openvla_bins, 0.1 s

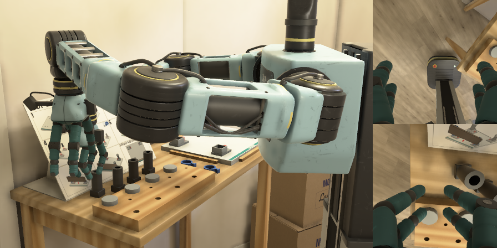R -264 128 1181, 0 96 27, 45 -24 86, 24, tips 19 -20 131, 19 20 131, -19 20 131, -19 -20 131. L -227 68 886, 0 96 27, 6 -27 96, 112, tips 19 66 131, 19 -66 131, -19 -66 131, -19 66 131. Base. Camera 512, 0 -96 -27

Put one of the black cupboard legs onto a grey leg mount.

128 126 130 128 142 132 55 128 129 128 128 128 128 128 128 128 128 128 128 128 128 128 128 128 128 255 128 128 128 128 128 128 128 128 128 128 128 128 128 128 128
